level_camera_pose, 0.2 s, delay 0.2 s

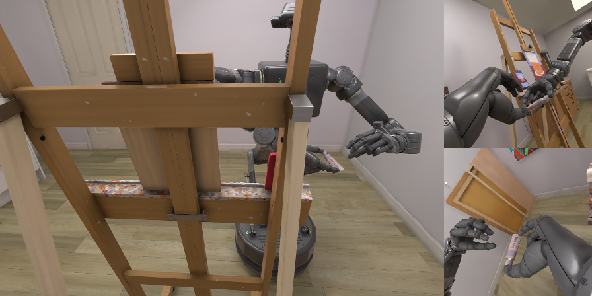R 331 357 614, 90 31 30, 21 29 -93, 48, tips 15 4 124, 15 89 125, 6 45 63, -10 43 56, -22 42 51. L 403 330 618, -87 47 -12, 38 82 43, 27, tips 15 -27 124, 24 -70 125, 6 -68 125, -10 -40 66, -21 -39 59. Camera 1341, -1 44 90, 100 3 0
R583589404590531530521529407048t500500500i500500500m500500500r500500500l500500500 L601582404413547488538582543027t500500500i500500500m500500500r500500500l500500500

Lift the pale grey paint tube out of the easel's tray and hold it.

R583589404590531530521529407033t501513500i501486500 L592588404409537481528588539018t500493499i500505500m500505499r500500499l500500499
